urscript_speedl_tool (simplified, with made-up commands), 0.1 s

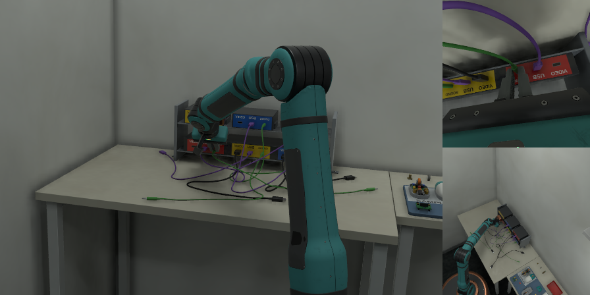R -4 492 1897, 16 66 73, -98 -1 22, 9. Camera 565, 1 25 97, 100 -4 0

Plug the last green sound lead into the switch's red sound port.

speedl(in_tool([-0.020, -0.001, 0.017, 0.00, 0.00, 0.00]), a=5)
rq_move(255)
